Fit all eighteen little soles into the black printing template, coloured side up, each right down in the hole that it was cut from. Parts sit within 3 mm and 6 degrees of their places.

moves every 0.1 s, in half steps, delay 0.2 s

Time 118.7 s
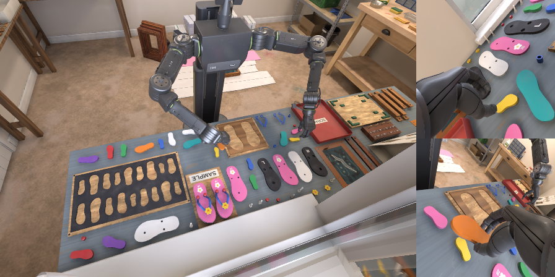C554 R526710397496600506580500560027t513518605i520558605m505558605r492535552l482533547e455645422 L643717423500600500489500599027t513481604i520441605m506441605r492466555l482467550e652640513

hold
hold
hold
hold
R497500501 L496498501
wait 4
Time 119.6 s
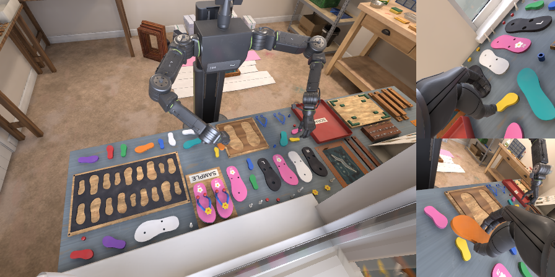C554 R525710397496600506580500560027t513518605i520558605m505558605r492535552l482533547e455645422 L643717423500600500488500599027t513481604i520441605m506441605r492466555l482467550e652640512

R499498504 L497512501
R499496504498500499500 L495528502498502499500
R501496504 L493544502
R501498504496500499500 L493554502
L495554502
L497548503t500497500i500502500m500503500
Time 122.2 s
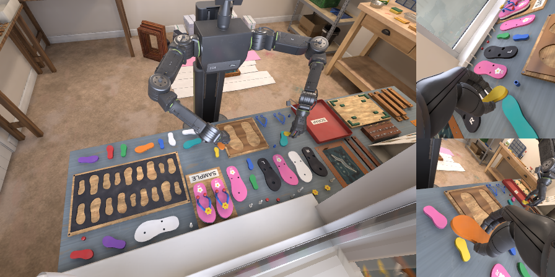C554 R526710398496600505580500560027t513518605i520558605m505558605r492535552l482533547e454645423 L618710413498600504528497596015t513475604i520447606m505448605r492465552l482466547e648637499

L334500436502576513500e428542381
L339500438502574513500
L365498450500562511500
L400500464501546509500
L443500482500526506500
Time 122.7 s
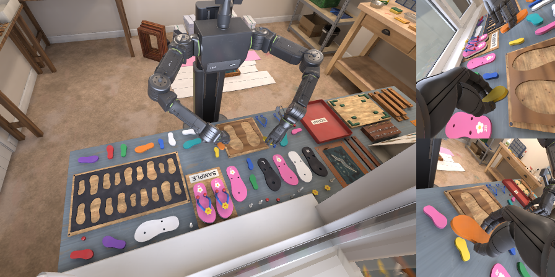C554 R526710398496600504580500560027t513518605i520558605m505558605r492535552l482533547e454644423 L585709400494599509573498568015t513475604i520447606m505448605r492465552l482466547e634643476

L473498492
hold
hold
hold
hold
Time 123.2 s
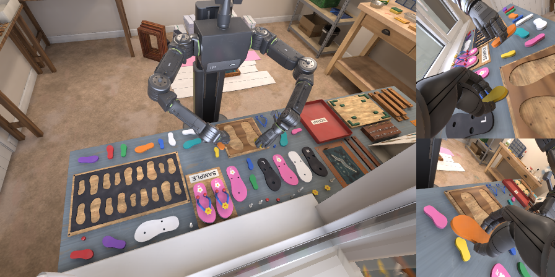C554 R526710398496600505580500560027t513518605i520558605m505558605r492535552l482533547e454644423 L578709397492599510580500560015t513475604i520447606m505448605r492465552l482466547e629646471

hold
L501500503
L503500503
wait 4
B502496498
B505489495
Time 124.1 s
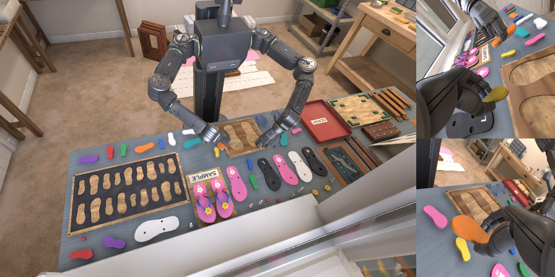C554 R526710398496600505580500560027t513518605i520558605m505558605r492535552l482533547e454644423 L578710397492599510580500560015t513475604i520447606m505448605r492465552l482466547e629647471

B508480491
B511471488
B514463484
B517456481
B520451478
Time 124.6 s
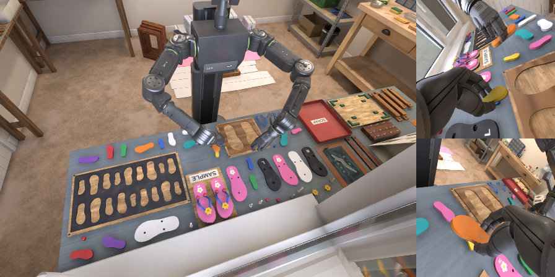C554 R514710391496600505582501557027t513518605i520558605m505558605r492535552l482533547e441645417 L567710390492599510582501557015t513475604i520447606m505448605r492465552l482466547e617647460

B522445476
B523440473
B524436472
B525434471
B526433470
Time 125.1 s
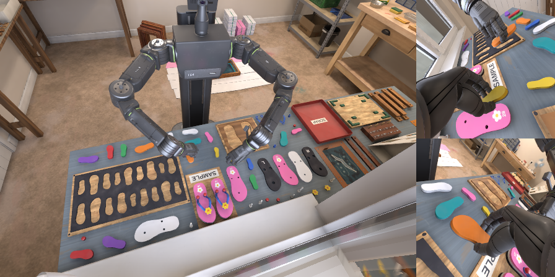C554 R478710374496600505587501550027t513518605i520558605m505558605r492535552l482533547e406644406 L531710368493599511587500550015t513475604i520447606m505448605r492465552l482466547e586647432

B526432470
B526433470
B525434471
B524438472
B523442474
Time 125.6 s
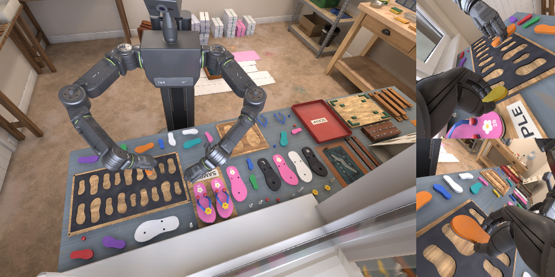C554 R431710358497600505592500540027t513518605i520558605m505558605r492535552l482533547e363644398 L482710346495599512591500540015t513475604i520447606m505448605r492465552l482466547e545647404

B521447476
B519452479
B516459482
B513466485
B510474489
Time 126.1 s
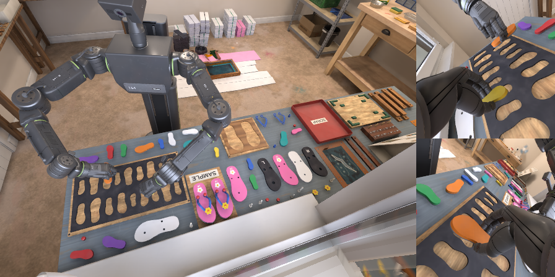C554 R392710348498600506595500532027t513518605i520558605m505558605r492535552l482533547e329644394 L442710332496599512595500532015t513475604i520447606m505448605r492465552l482466547e511647385

B507482492
B504491496
hold
hold
hold
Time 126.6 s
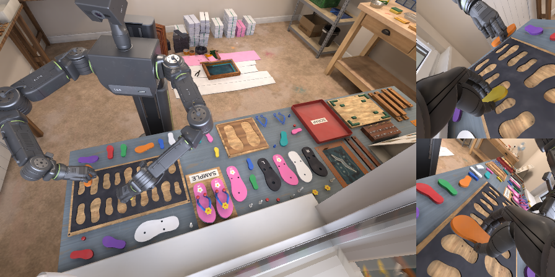C554 R377710346498600506596500529027t513518605i520558605m505558605r492535552l482533547e319644393 L427710328496599512596500529015t513475604i520447606m505448605r492465552l482466547e501647380

hold
hold
hold
hold
R501502503 L501502503
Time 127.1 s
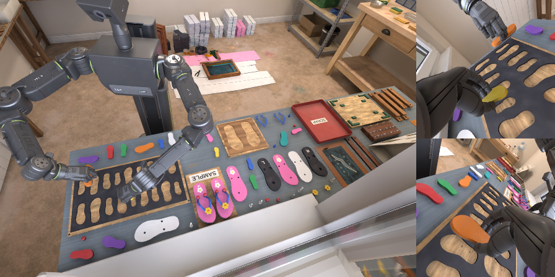C554 R378710346498600506596500529027t513518605i520558605m505558605r492535552l482533547e319644393 L427710328496599512596500529015t513475604i520447606m505448605r492465552l482466547e501647380

R497524501 L495524502
R494550498498500499500 L489550500498498499500
R491580497 L487580500
R492594497496500499500 L489594500
R494578498e522542493 L493580502
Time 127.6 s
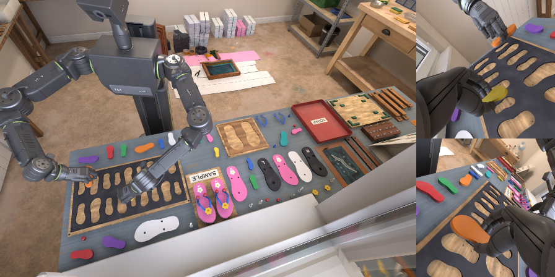C554 R378714345498600505596500529027t513518605i520558605m505558605r492535552l482533547e320648393 L426714328496599512596500530015t513475604i520447606m505448605r492465552l482466547e498651380

R498552499498502499500 L497552503
R500524500 L499524502500500500500
R503510499 L503510499
R502504494496500501500 L502504494494500498500
R502504494494500500500 L502502494489500496500
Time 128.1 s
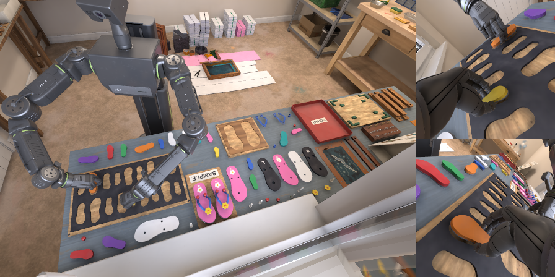C554 R377727344499600504596500529027t513518605i520558605m505558605r492535552l482533547e323654392 L425727327496599512595500530015t513475604i520447606m505448605r492465552l482466547e495658380

R503504497490500499500 L501502498483498494500e503486497
R501502503489500496500t500503499 L501502504480500495500t500498499
R500502506489500496500t500501500i500499500m500499500 L499504508482500496500t500499500i500501500m500501500
R498502506t499500500i500501500m500501500 L499502508488500498500t499501500i500499500m500499500
Rt500499500i500502500m500502500 Lt499501500i500498500m500498500
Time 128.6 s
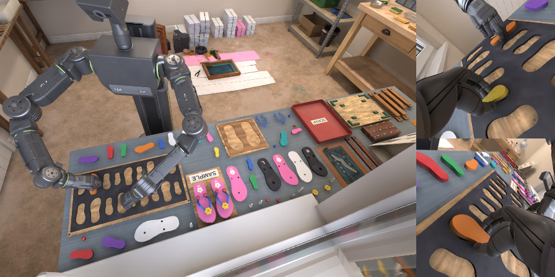C554 R377728343500600500596500528027t514518605i520558605m505558605r492535552l482533547e322655393 L425728326499600504595500530015t513475604i520447606m505448605r492465552l482466547e496656380

R499498504498500499500t500498500i500503500m500503500 L501498504t500502500i500497500m500497500
R499482502t500497500i500503500m500503500 L501482504t500503500i500497500m500497500
R498458506500498500500t500497500 L503458503i500497500
R494420517500492500500t500496500i500504500m500504500r500500501l500500501 L520420503498492499500t500507500i500492500m500492500r500500501l500500501e531442503
R488396534500482500500t500498500r500500502e467444516 L547394506498482499500m500491500r500500502e557422514
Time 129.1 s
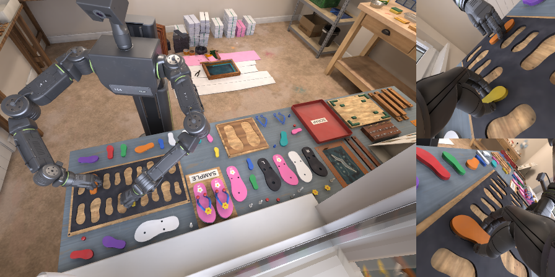C554 R377727344501600496596500529033t513516605i520561605m505561605r492535552l482533547e320653394 L425727327500600499595501530021t513478604i520444606m505445606r492465552l482466547e498653380

R475404563502468501500r500499502l501499502e457446525 L590404511500464500500t500505500m500493500r500501502l500501502e581416535
R466430590501454503500r500500502l501499502e454458534 L629432514502450501500r500500502l500501502e602430554
R457462608503444503500l500500501e457476538 L656464515502440501500l500500501e602448571
R454484615504438501500r500500501l500500501e459484538 L668484518502434501500r500500501l500500501e603466579
R452494617506436502500e466478535 L670494518502434501500e591480584
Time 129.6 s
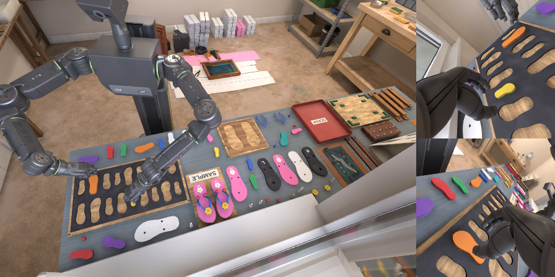C554 R373711354501600496589501546038t513513605i520565605m505564605r492534554l482532549e310644400 L441711328500600498587501549036t512485604i520436606m505436606r492466555l482467549e514638387

R453500615506438502500e473464528 L664498516502436501500e583490587
R462498595506448502500e480464520 L635500514502446501500e562496571
R470500572504462501500e488468515 L600500510503460499500
R483500543504478501500 L557500508503476499500
L528500504
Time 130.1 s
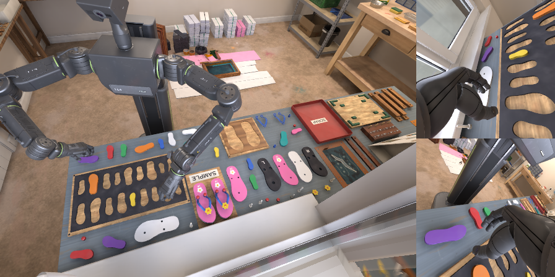C554 R364709376500600498563501578039t513513605i520565605m505565605r492534555l482532550e304638407 L473709331499600499558501581036t512485604i520436606m505436606r492466555l482467550e531635403

hold
R499500504
hold
hold
B499498503
